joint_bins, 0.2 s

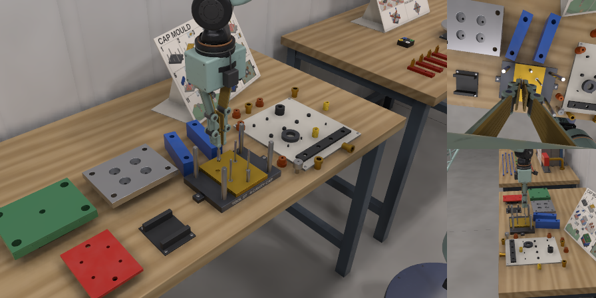R joints 48 37 95 -1 50 42, 564 -597 136, -2 1 -100, -100 0 2, 4. Torso joints 56. Camera 1166 99 780, -53 -60 -60, -75 66 0

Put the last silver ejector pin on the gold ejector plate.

128 132 130 128 122 128 0 128
